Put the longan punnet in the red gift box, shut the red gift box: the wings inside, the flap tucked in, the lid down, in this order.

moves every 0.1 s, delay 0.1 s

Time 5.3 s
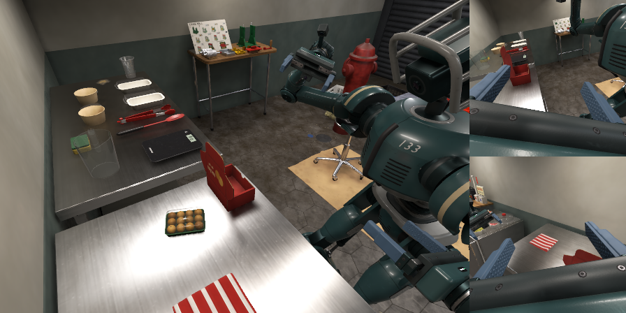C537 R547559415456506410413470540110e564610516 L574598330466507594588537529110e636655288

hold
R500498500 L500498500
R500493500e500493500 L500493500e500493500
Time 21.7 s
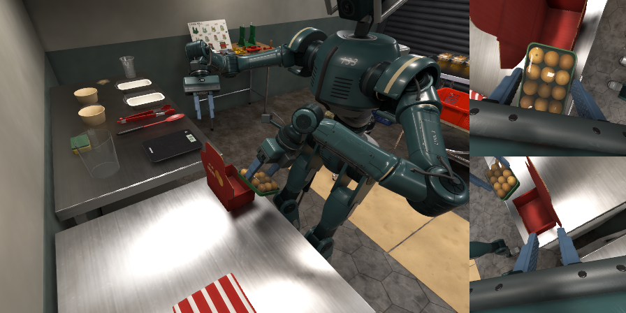C537 R477603431513579440403498475030e496590528 L515620395453588510578536551075e598596350

R495526496504499500500 L487500520499503501500
R498511498 L495500509
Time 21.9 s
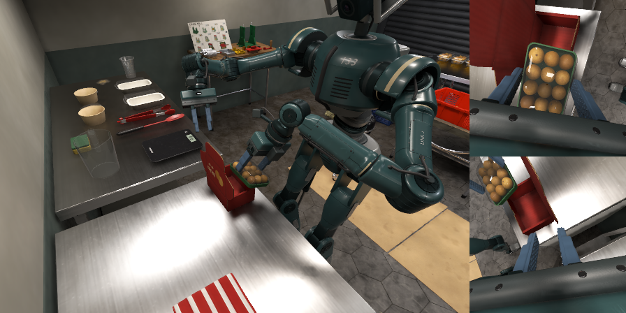C537 R475611430514582444403500474030e496591526 L511621401453587511579537548075e593597352

L499499501
R500499500500500500500
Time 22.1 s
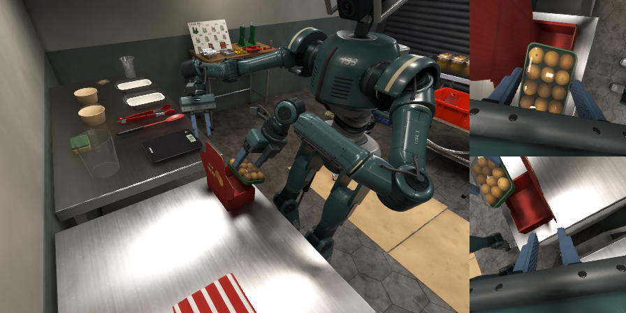C537 R475612429515582445403500474030e496591525 L510621402453587511580537548075e593597353

hold
hold
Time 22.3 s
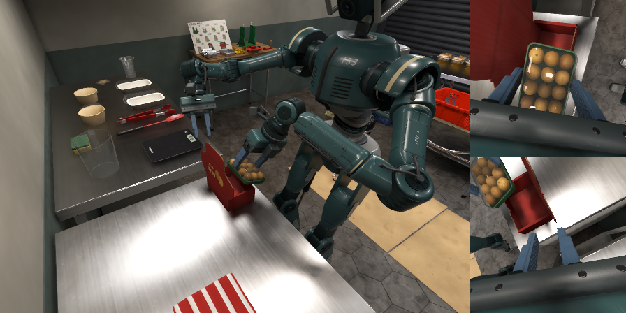C537 R475612429515582445403500474030e496591525 L510620402453587511580537548075e593597353

L492503507499500502500
L484506514498500503500
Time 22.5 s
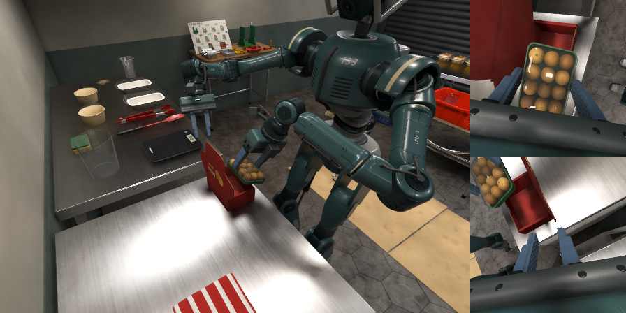C537 R475612429515582445403500474030e496591525 L509621403452587510579538548075e592597353

L480509518498500502500
L479510516498500502500
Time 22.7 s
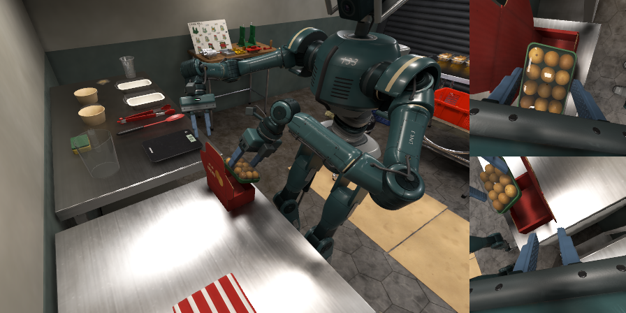C537 R475612429515582445403500474030e496591525 L505623407450586509579540547075e587599356

L483514509499500502500
L488516502
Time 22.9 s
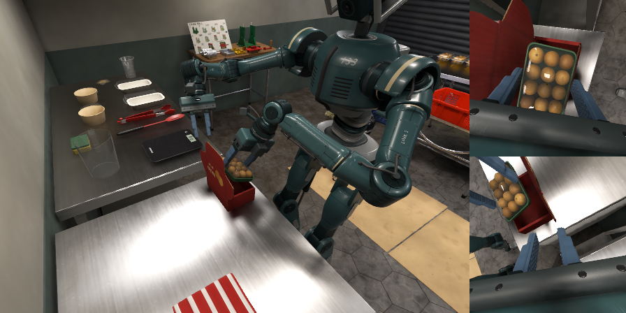C537 R475612429515582445403500474030e496591525 L501626409449586508578542547075e584600359

L492517498
L493515497501500499500
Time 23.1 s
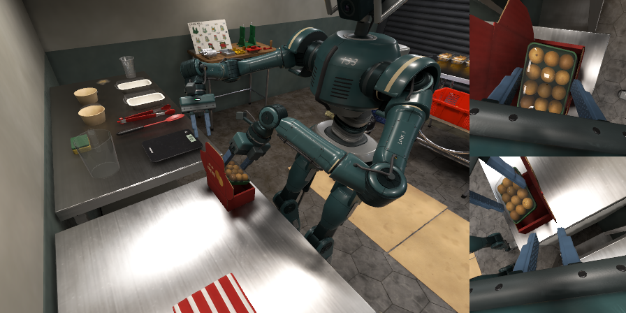C537 R475612429515582445403500474030e496591525 L499629408449586508578542547075e584601359

L495513498501500498500
L496510498502500497500
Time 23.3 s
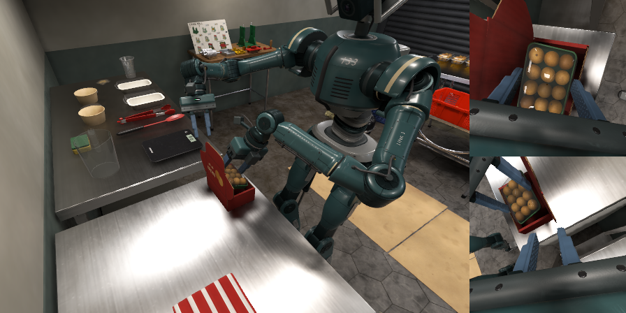C537 R475612429515582445403500474030e496591525 L497633408450586509578540547075e584602360

L497509498503500495500
L498509498504500494500
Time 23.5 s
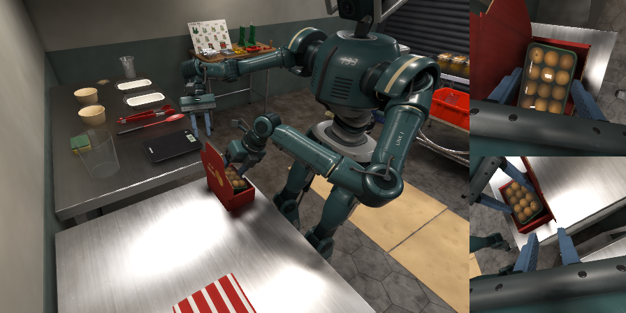C537 R475612429515582445403500474030e496591525 L497635408453588511580536548075e583603361

L498509499505500491500
L499510500507500489500
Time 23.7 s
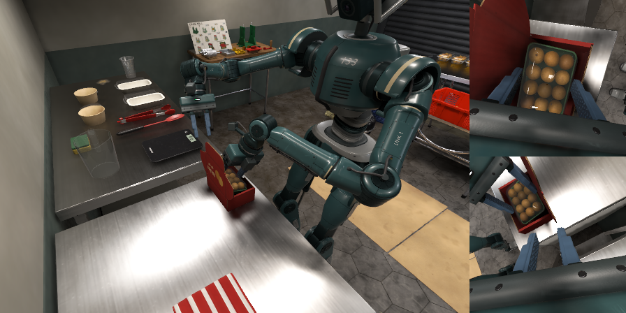C537 R475612429515582445403500474030e496591525 L496637407459590514582530549075e582603362

L500509500507500488500
L501509500507500489500
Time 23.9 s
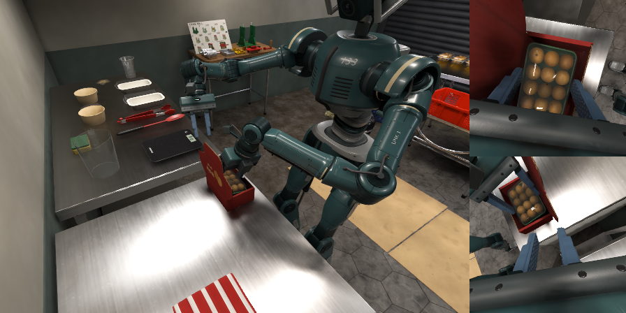C537 R475612429515582445403500474030e496591525 L496639407467593519584519550075e580602363

L500508500505500491500
L500508500503500494500
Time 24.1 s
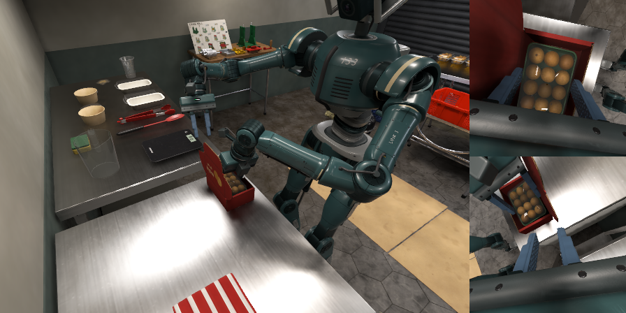C537 R475612429515582445403500474030e496591525 L496641407474594523585511551075e578602364

L500507500502500497500
L500507500501500498500
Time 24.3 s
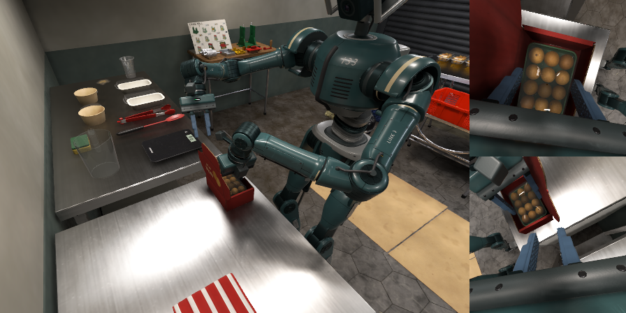C537 R475612429515582445403500474030e496591525 L496642407476594525586508551075e578603365

L500504499500500499497
hold
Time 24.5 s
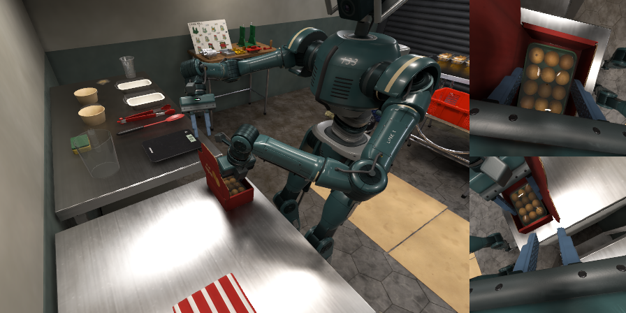C537 R475612429515582445403500474030e496591525 L496643407477594525586507551075e577603365

hold
L500500500
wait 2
L500500500500500500503
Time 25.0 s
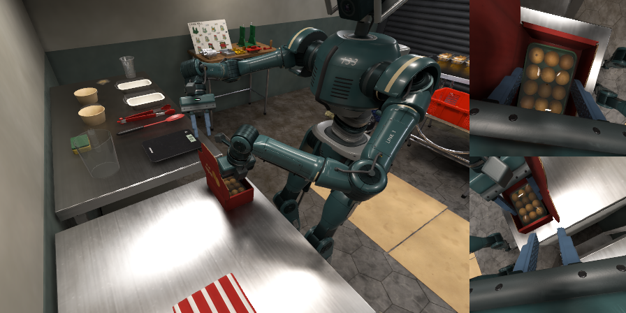C537 R475612429515582445403500474030e496591525 L496643407477594525586507551075e578603365

hold
L501498500500500500497
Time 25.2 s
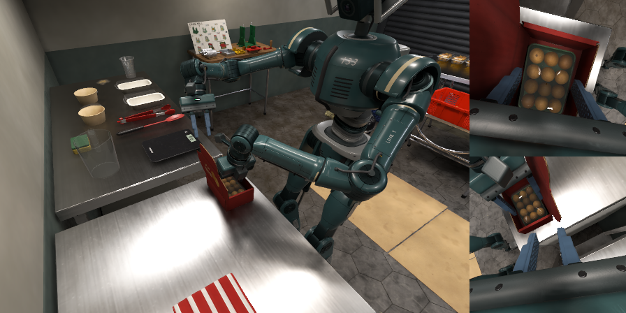C537 R475612429515582445403500474030e496591525 L496643407477594525586507551077e578603365

L502495498500500501500
L504489496499500503497
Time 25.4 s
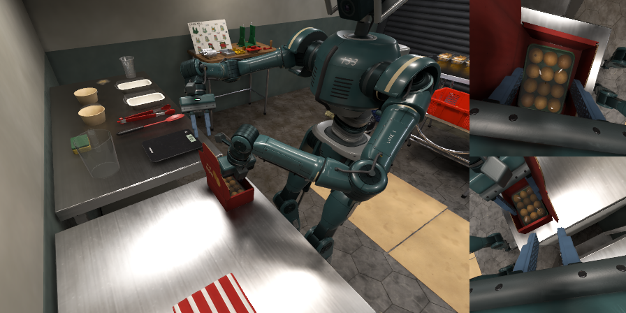C537 R475612429515582445403500474030e496591525 L496642407477594525586508551074e578603365

L507484494497500505500
L509480492496500506497
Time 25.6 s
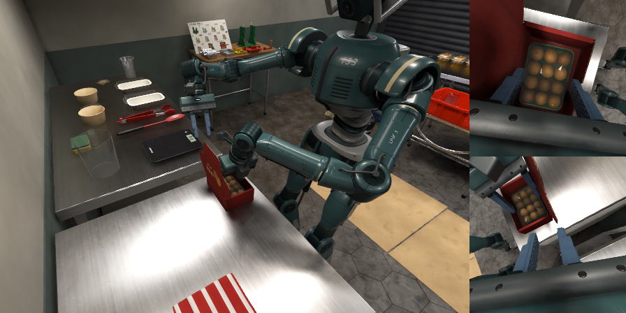C537 R475612429515582445403500474030e496591525 L498639406473594523585512551071e580602363

L510478490497499506500
L510475486501497505497
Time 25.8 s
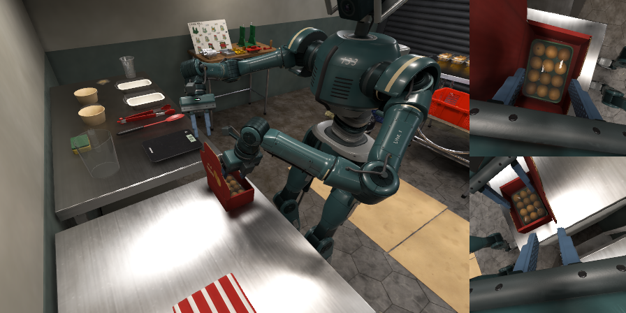C537 R475612429515582445403500474030e496591525 L500634404469593520584517551068e583600360

L510473480508493503500
L511471474513490501497
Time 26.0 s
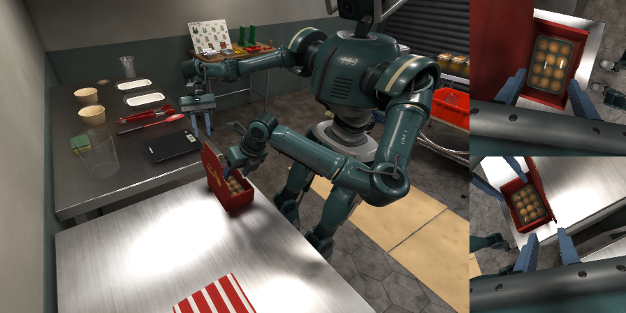C537 R475612429515582445403500474030e496591525 L502628400465591523581517556065e587599356

L511471471515489500500
L510471470515489500497
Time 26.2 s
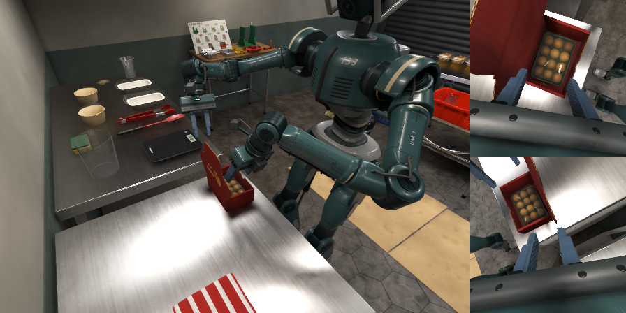C537 R475612429515582445403500474030e496591525 L505622393463588530576510564062e593598353

L509473468514490500500
L507478466511492500497
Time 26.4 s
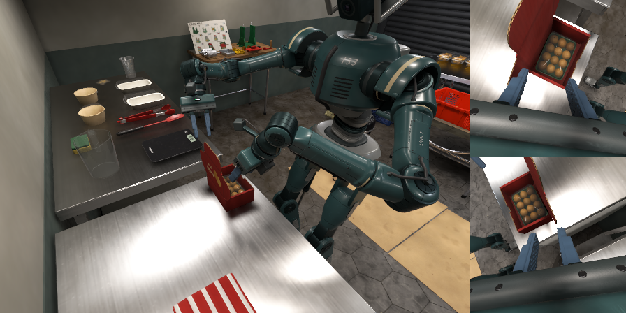C537 R475612429515582445403500474030e496591525 L507616386460584536571503570059e597596351

L503487467506496500500
L500494475502499500497
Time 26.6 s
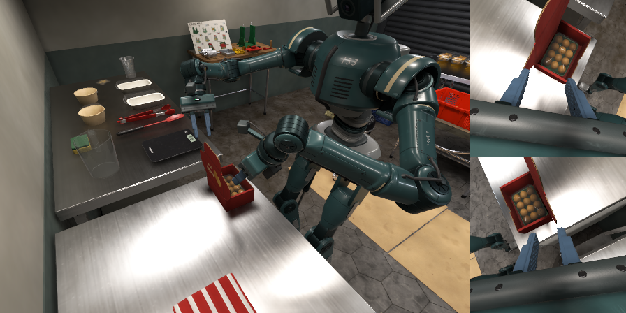C537 R475612429515582445403500474030e496591525 L508613379459582539568500573056e600595349

L499498488
L499499497500500500497
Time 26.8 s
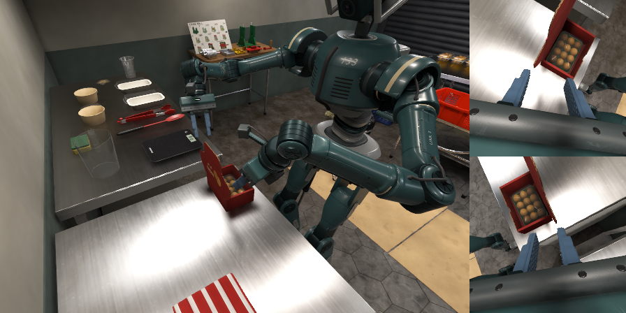C537 R475612429515582445403500474030e496591525 L508612376459582540568499573053e600594349

hold
L500500501500500500497
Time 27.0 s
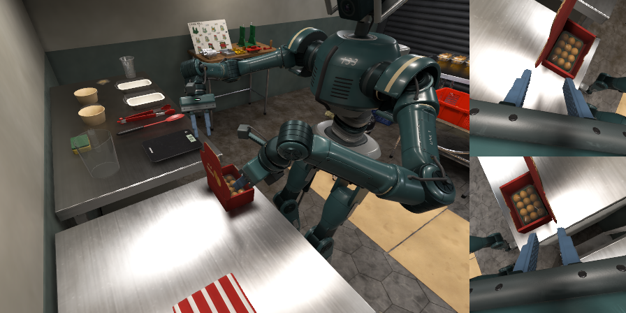C537 R475612429515582445403500474030e496591525 L507612376459582540568499573050e600594349

hold
L500501500500500500497
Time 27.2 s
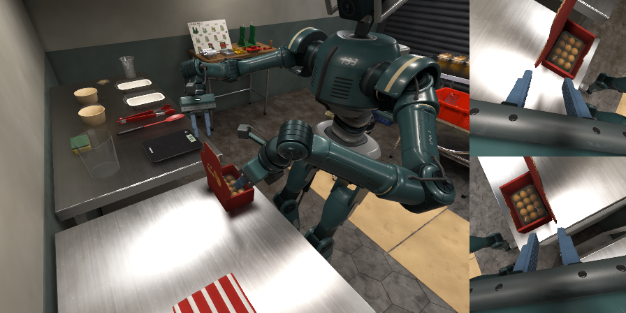C537 R475612429515582445403500474030e496591525 L507612376459582540568499573047e600594349

hold
L500500500500500500497
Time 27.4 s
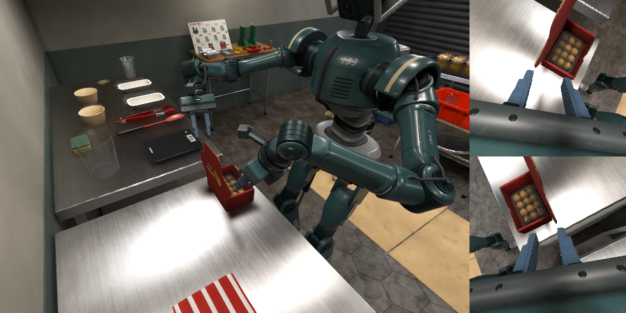C537 R475612429515582445403500474030e496591525 L507612376459582540568499573044e600594349

hold
L500500500500500500497
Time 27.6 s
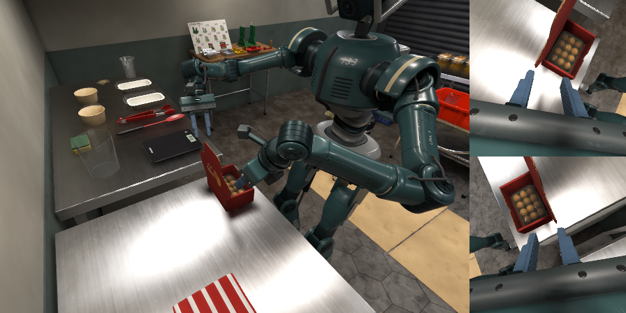C537 R475612429515582445403500474030e496591525 L507612376459582540568499573041e600594349

hold
L500500500500500500497
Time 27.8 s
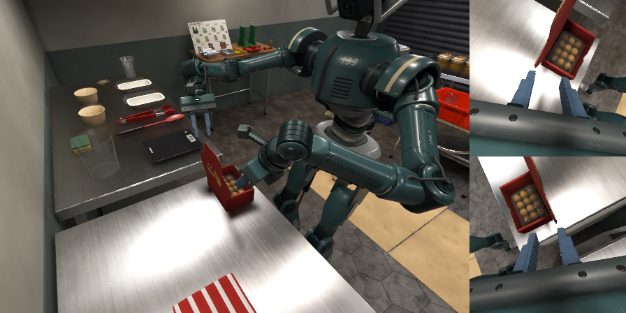C537 R475612429515582445403500474030e496591525 L507612376459582540568499573038e600594349

hold
R499501499500499500500 L499501500500501500496
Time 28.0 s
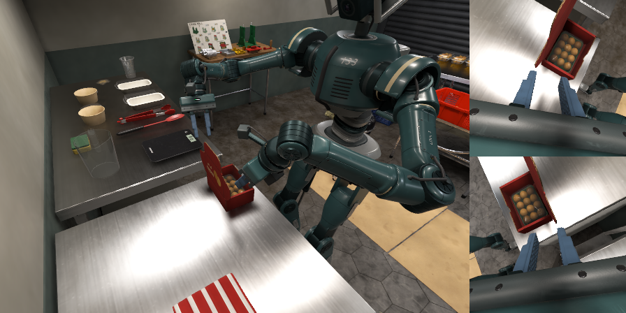C537 R475612429515582445403500474030e496591525 L507612376459582540568499573035e600594349

R496504495500494498500 L493504498500508499500
R493507490501487497500 L486507496501516498500
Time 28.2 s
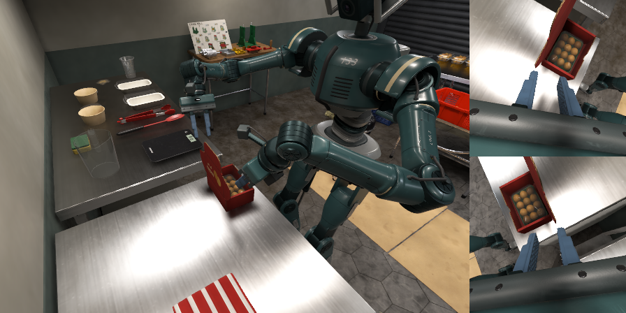C537 R474612429517582445404501471030e496591523 L506613376461582542572499570031e598594350

R491509487501484496500 L483508495502520497500
R493510487501485497497 L484510496502520497496
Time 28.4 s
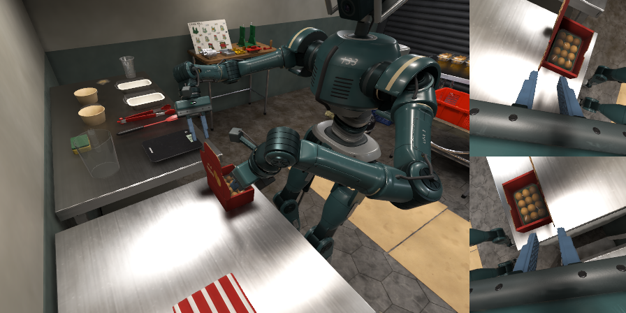C537 R472614426526582449409504459030e496590516 L503614375469582548581496558031e591593352

R498511489501490498500 L488511501502513499500
R503514490501495499495 L492514506501506500495
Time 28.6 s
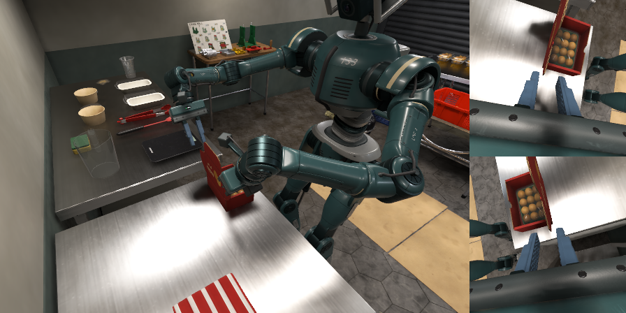C537 R471617423532582452412506452027e496589510 L500617375476582552587494549027e585592355

R506515491500498500500 L495515509500502500500
R506515491500500500492 L496515509500500500492
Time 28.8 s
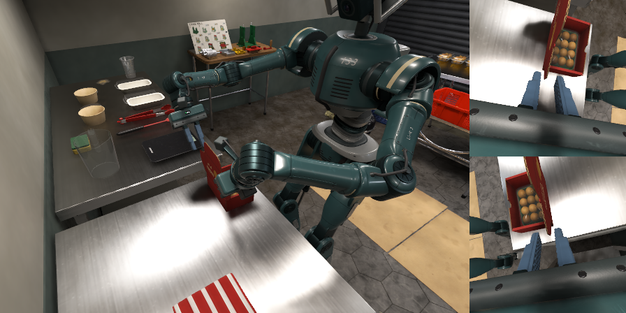C537 R473620421533582453413506450022e497590508 L499620376477582553588494547022e584593356

R505514492 L496515509
R505513492500500500486 L496514508499500500486
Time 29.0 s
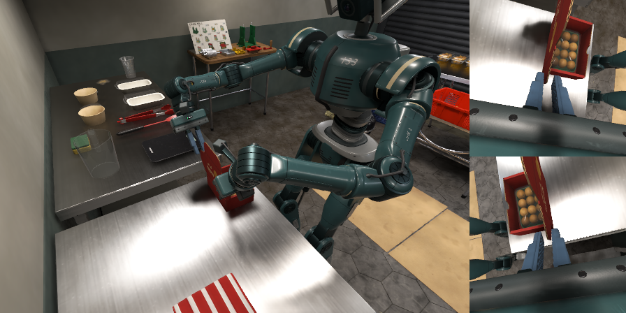C537 R474623419533582453413506451014e497592507 L498623378477581553588494547014e583595357

R503508495 L498508505
L500502502500500500500
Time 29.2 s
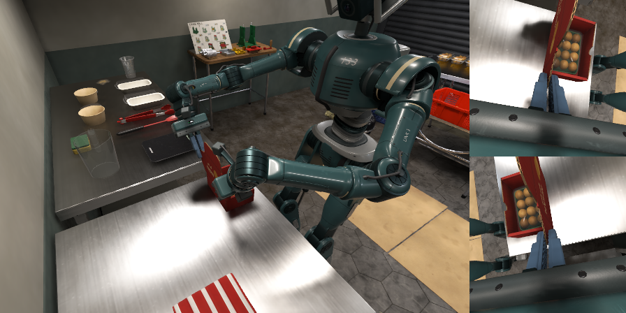C537 R475625418533582453413506450002e498592506 L497625380477582553588495547002e583596358

L500501501
R501502500500501500500 L500501501500498500500
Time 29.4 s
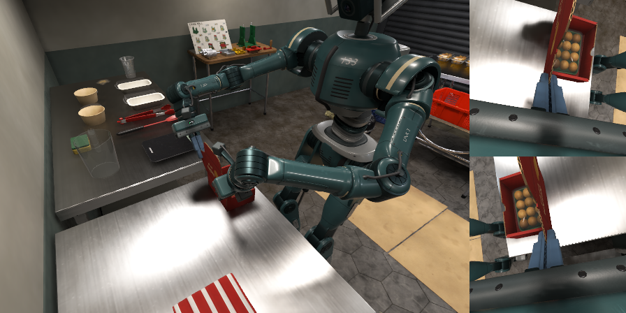C537 R475625418533582453413506450001e498592507 L497625380477582553588494547001e583596358

R501501500500505500500 L502501503499486500500
R502501501501509500500 L504501505499472499500
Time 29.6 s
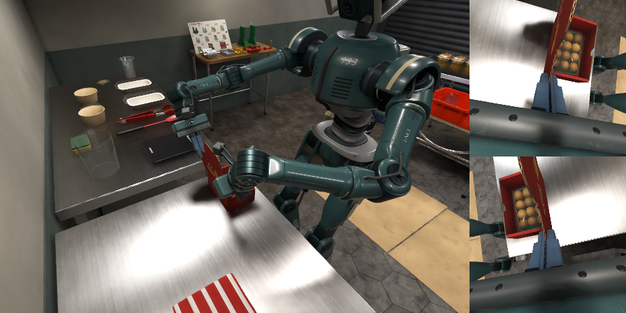C537 R475625418531582452412506453001e498593508 L498625380473582550584495554001e586597356

R503501501501511500500 L506501507498464499500
R503501501501512500500 L505501508498461499500e526509492
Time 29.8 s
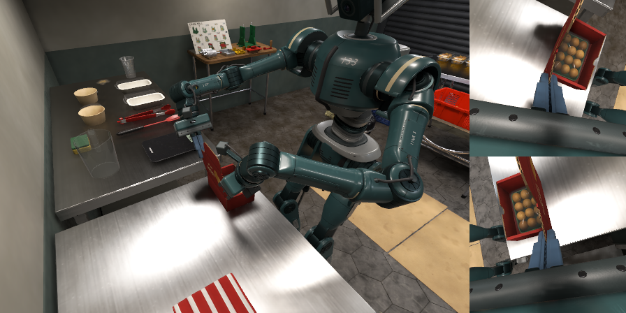C537 R475625419527582450408506460001e498594511 L499625381462583540567495574001e592598353

R503501500501512500500 L504501509498460499500e517508496
R503501500501512500500 L503501510498459499500
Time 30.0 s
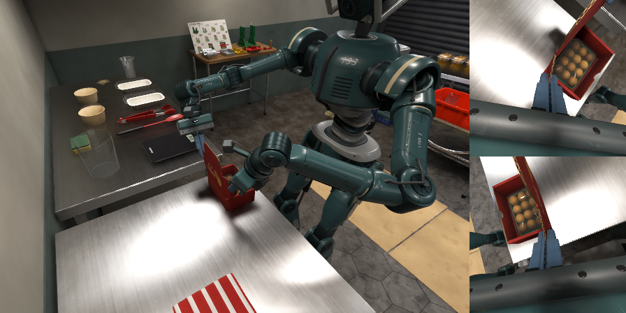C537 R476625419522582448405505469001e497595514 L500625383453584526542496591001e596600353

R503501500501513500500 L502501510498459499500
R503501500501513500500 L500501511498459499500
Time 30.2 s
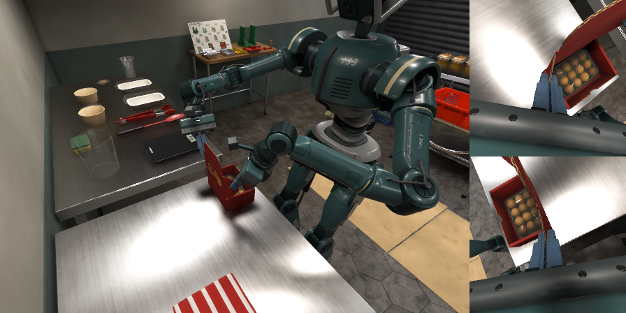C537 R477625419517582446403505478001e497596516 L501625385448585509513497599001e596601353

R503501500501512500500 L498501511498460499500
R503501500501512500500 L497501510498460499500
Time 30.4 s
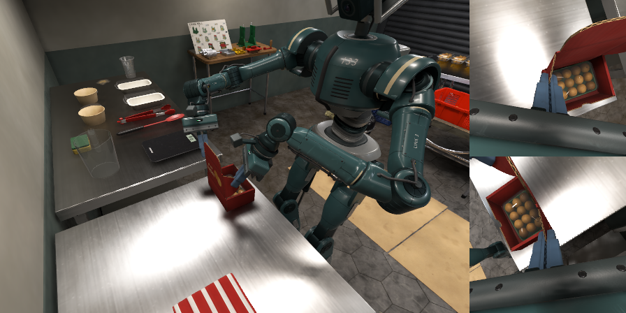C537 R477625419511583445401505487001e498596518 L501625387448585492483499599001e591602356

R503500500501513500500 L496501510499460499500
R503500500501512499500 L495501510499461499500e462489521
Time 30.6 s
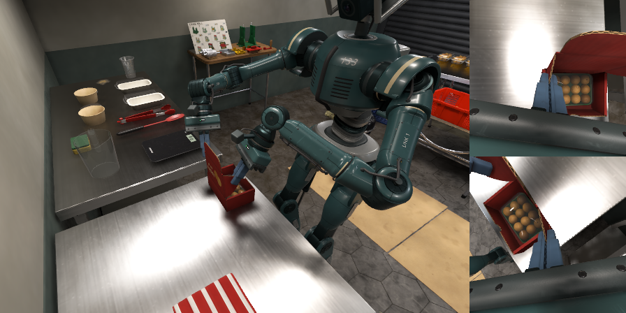C537 R478625419506583444400504496001e498596520 L500625389453585476455500589001e583603361

R502500500501511499500 L494501509499464499500e463475516
R502500499501512500500 L495501506499471500500e470471512
